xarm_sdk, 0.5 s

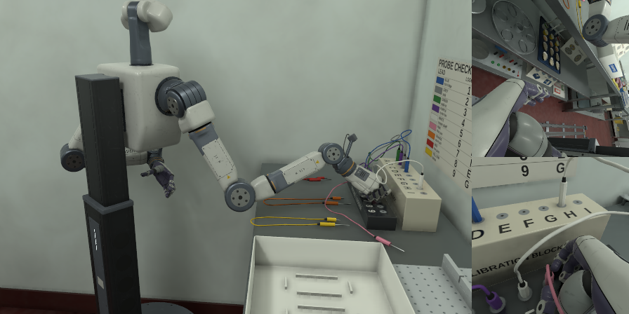R 533 -638 51, 57 -1 -82, 3 -100 3, 12, tips 17 27 107, 17 66 108, 6 43 73, -10 40 66, -22 40 58. L 98 27 15, -83 -56 -4, -51 73 46, 96, tips 15 12 123, 21 -106 124, 4 -106 125, -13 -107 122, -28 -104 102. Base. Camera -656 -1246 591, 64 70 -31, 74 -67 1
right.set_servo_cartesian([532.5, -638.2, 51.1, 178.0, -34.9, 2.8])
right.set_gripper_position(108)
right.move_thumb(17.3, 27.5, 106.8)
right.move_index(17.5, 66.1, 107.8)
right.move_middle(6.3, 43.2, 73.3)
right.move_ring(-10.1, 40.0, 65.9)
right.move_little(-21.7, 39.9, 57.8)
left.set_servo_cartesian([98.3, 26.7, 14.7, 94.4, -62.8, -60.2])
left.set_gripper_position(850)
left.move_thumb(15.0, 12.0, 123.1)
left.move_index(21.1, -105.6, 124.2)
left.move_middle(4.0, -106.2, 125.3)
left.move_ring(-12.6, -106.9, 121.5)
left.move_little(-28.2, -104.4, 102.2)
base.move(0.0, 0.0, 0.0)

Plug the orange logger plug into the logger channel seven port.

right.set_servo_cartesian([523.0, -637.4, 70.9, 177.6, -34.8, 4.1])
right.set_gripper_position(99)
right.move_thumb(17.8, 27.8, 106.4)
right.move_index(17.8, 65.7, 108.1)
right.move_middle(6.3, 43.6, 74.1)
right.move_ring(-10.2, 40.1, 65.7)
right.move_little(-20.7, 38.9, 59.7)
left.set_servo_cartesian([98.4, 26.8, 14.5, 94.4, -62.8, -60.1])
